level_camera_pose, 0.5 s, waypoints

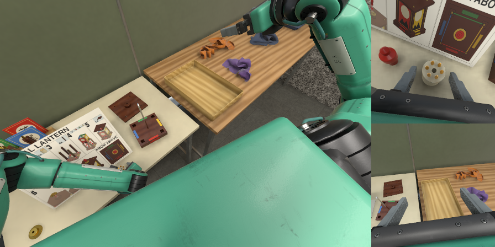R 160 207 483, -40 53 75, 79 -22 57, 110. L -313 762 203, -60 70 40, 55 0 83, 68. Base. Camera 801, 0 84 54, 100 0 0
R540552371460553575579478557110 L422690301440570540555500583068 B500500500

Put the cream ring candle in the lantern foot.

L420694302441570540555500583068
